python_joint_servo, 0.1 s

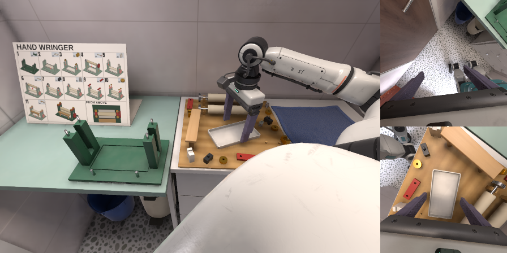R joints 127 103 -121 114 -95 98 -49, 311 -500 927, 0 0 -100, 89 -46 0, 108. L joints -12 129 43 110 135 -98 42, 335 286 1176, 0 0 -100, 0 -100 0, 128. Torso joints 358. Base. Head -48 42. Camera 126 -62 1334, 50 -55 -67, -74 -67 0
right.servo_j([2.223, 1.789, -2.112, 1.987, -1.655, 1.711, -0.861])
right.gripper.move(0.108)
left.servo_j([-0.205, 2.251, 0.743, 1.918, 2.359, -1.703, 0.736])
left.gripper.move(0.128)
torso.move(0.358)
base.move(0.000, 0.000, 0.000)
head.move(-0.831, 0.734)

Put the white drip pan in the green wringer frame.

right.servo_j([2.217, 1.791, -2.118, 1.989, -1.659, 1.700, -0.861])
